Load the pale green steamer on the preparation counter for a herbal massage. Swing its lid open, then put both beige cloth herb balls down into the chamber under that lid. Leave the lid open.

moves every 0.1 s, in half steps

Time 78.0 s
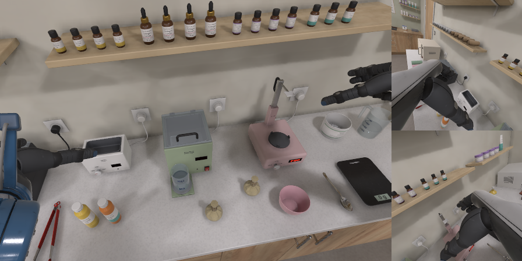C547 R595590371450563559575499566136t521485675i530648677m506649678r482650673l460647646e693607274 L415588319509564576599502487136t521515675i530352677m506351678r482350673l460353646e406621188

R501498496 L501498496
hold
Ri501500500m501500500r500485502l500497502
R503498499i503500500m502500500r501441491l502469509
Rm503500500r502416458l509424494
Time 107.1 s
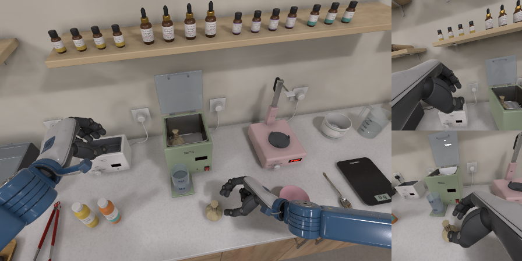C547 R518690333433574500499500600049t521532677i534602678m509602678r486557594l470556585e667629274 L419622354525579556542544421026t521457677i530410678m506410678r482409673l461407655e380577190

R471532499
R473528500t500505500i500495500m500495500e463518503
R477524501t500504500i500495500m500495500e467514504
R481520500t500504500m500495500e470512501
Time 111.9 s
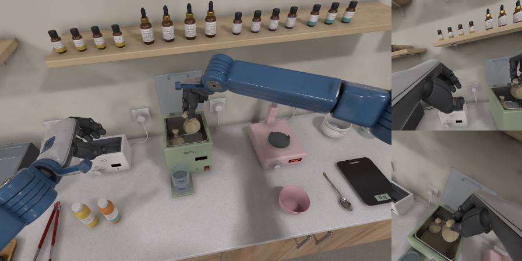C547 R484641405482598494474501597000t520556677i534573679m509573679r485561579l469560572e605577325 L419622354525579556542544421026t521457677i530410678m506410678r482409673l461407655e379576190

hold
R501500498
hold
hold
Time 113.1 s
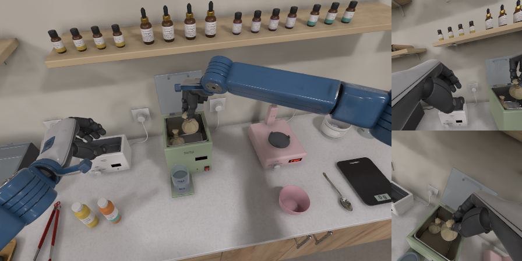C547 R484643405483598496473500596000t520556677i534573679m509573679r485561579l469560572e604578325 L419622354525579556542544421026t521457677i530410678m506410678r482409673l461407655e379576190

R499570496504494480500e445508488
R499584496507494477500e435512485
R499584496509494478500
R501574496508494482500
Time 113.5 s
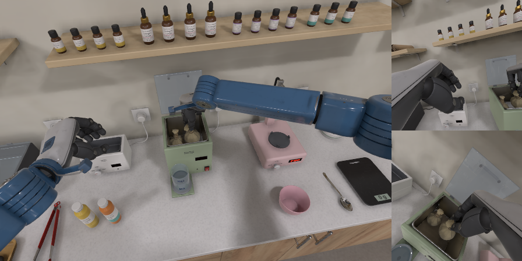C547 R484660405499600499469501595000t520556677i534573679m509573679r485561579l469560572e594580323 L419622354525579556542544421026t521457677i530410678m506410678r482409673l461407655e379576190

R504560495
R506544496
R505534497
R505528497502500501500
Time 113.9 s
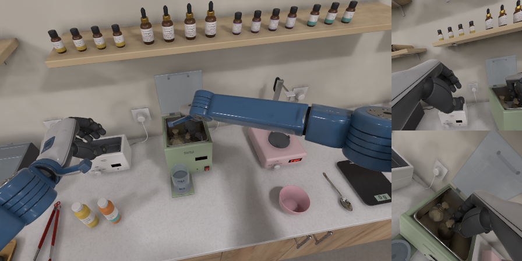C547 R485672405503600500467501594000t520556677i534573679m509573679r485561579l469560572e590585320 L419622354525579556542544421026t521457677i530410678m506410678r482409673l461407655e379576190

R503514497
hold
hold
hold
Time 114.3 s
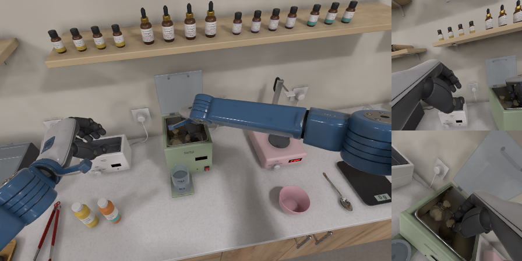C547 R485674405503600501467500594000t520556677i534573679m509573679r485561579l469560572e589586319 L419622354525579556542544421026t521457677i530410678m506410678r482409673l461407655e379576190

hold
Rt502511496i500501500m499497497r500499502l501499502
Rt501497499i500509500m500509499r500498505l502497507
R503498497t501487499i500517500m500517499r500497511l501498507
Rt501484500i499516498m500518500r500498507l500498505
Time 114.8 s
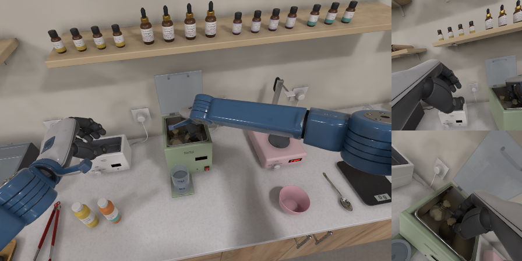C547 R485674405503600501467500594005t521553676i534580679m509581677r486559585l470557578e589586319 L419622354525579556542544421026t521457677i530410678m506410678r482409673l461407655e379576190

Ri500512498m500511500l500499502
Rt500495500i500504499r500500503l500500502
Rl501500502
Rr500500503l501500502
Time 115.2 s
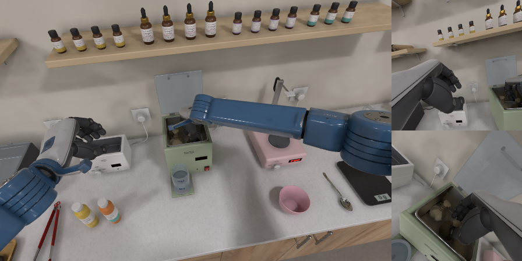C547 R485674405503600501467500594028t522542676i534592678m509592677r486558591l469557581e589586319 L419622354525579556542544421026t521457677i530410678m506410678r482409673l461407655e379576190

Rr500500503l501500502
Rl500500502
Rl500499502
hold
R503492497t500497500i500503500m500503500r500499500l501499501
R503472497t500494500i500506500m500506500e491484503
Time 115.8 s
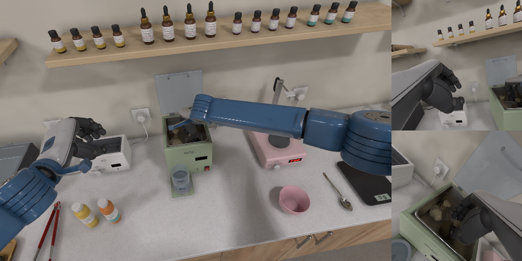C547 R485674405503600501467500594030t521541676i534592678m509592677r486557594l469555584e589586319 L419622354525579556542544421026t521457677i530410678m506410678r482409673l461407655e379576190

R505448497t500491500i500509500m500509500e501474509
R508420496498502506500t500492500i500508500m500508500e518470514
R513406492498502514500e542472520
R538420481500498519500e581496516
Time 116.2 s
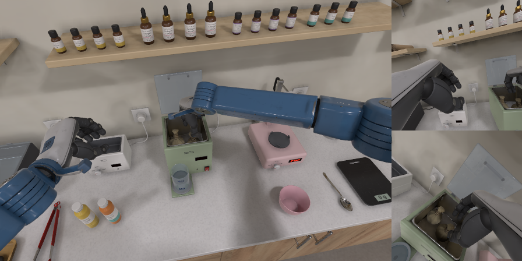C547 R485659404498600501468498595049t521532676i534602678m509602677r486557594l470555585e597581323 L419622354525579556542544421026t521457677i530410678m506410678r482409673l461407655e380576190

R561444467504494520500e612538498
R579462458507494523500e625572477
R588462455508492526500e634568468
R593460452508490528500e642546464
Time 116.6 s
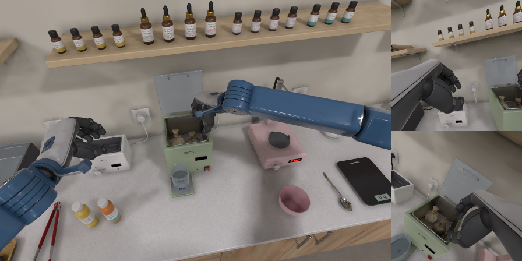C547 R499649397482598507465487593050t521531676i534602678m509602677r486557594l470555585e627591320 L419622354525579557542544421026t521457677i530410678m506410678r482409673l461407655e379576190

R595460447509490530500e644532456
R598460445509490530500
R598462445509490530500
R595464447509490530500
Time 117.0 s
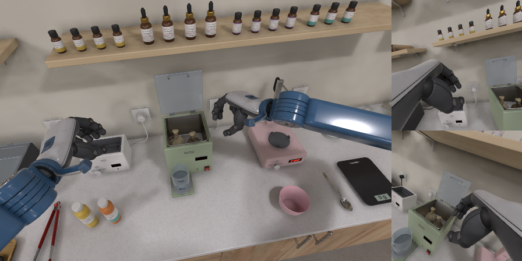C547 R518640386460591514464470588050t521531676i534602678m509602677r486557594l470555585e659598308 L419622354525579557542544421026t521457677i530410678m506410678r482409673l461407655e380576190

R592466450509490530500
R584468456508490528500e603496437
R564476464506492521500
R542484476502494513500
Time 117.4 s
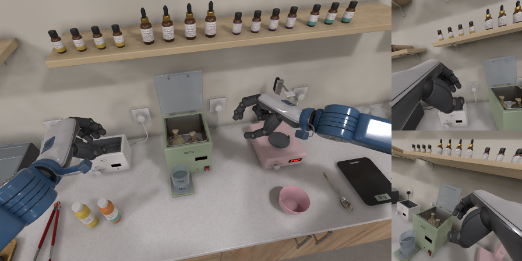C547 R533633378444581517465458584050t521531676i534602678m509602677r486557594l470555585e681599293 L419622354525579557542544421026t521457677i530410678m506410678r482409673l461407655e380576190

R519494487
hold
R503498499500500500500
hold
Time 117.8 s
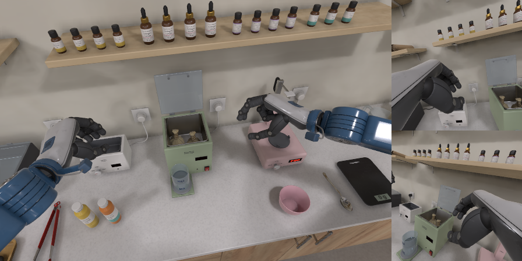C547 R536632376441579517465457583050t521531676i534602678m509602677r486557594l470555585e684599291 L419622354525579556542544421026t521457677i530410678m506410678r482409673l461407655e380576190

hold
hold
R503498497
hold
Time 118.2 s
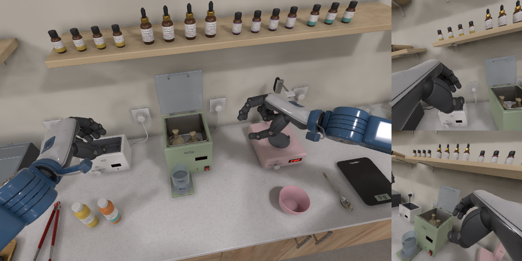C547 R536632376441579517465457583050t521531676i534602678m509602677r486557594l470555585e684599291 L419622354525579556542544421026t521457677i530410678m506410678r482409673l461407655e380576190

hold
hold
hold
hold
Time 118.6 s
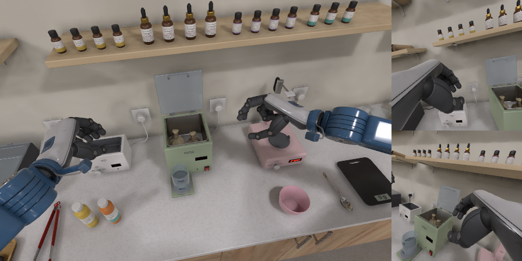C547 R536632376441579517465457583050t521531676i534602678m509602677r486557594l470555585e684599291 L419622354525579556542544421026t521457677i530410678m506410678r482409673l461407655e380576190

hold
hold
hold
hold
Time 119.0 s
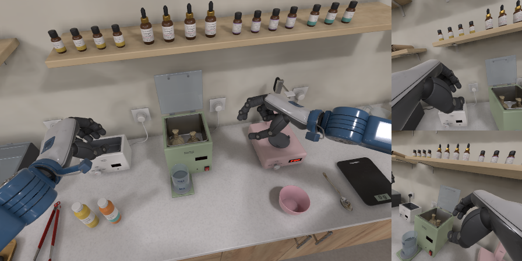C547 R536632376441579517465457583050t521531676i534602678m509602677r486557594l470555585e684599291 L419622354525579556542544421026t521457677i530410678m506410678r482409673l461407655e380576190

hold
hold
hold
hold
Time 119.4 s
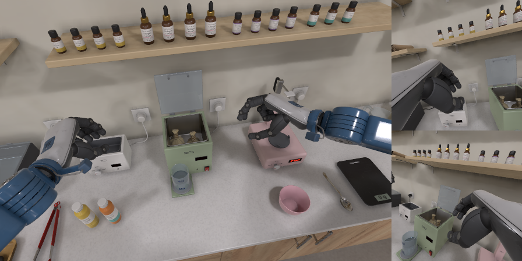C547 R536632376441579517465457583050t521531676i534602678m509602677r486557594l470555585e684599291 L419622354525579556542544421026t521457677i530410678m506410678r482409673l461407655e380576190

done
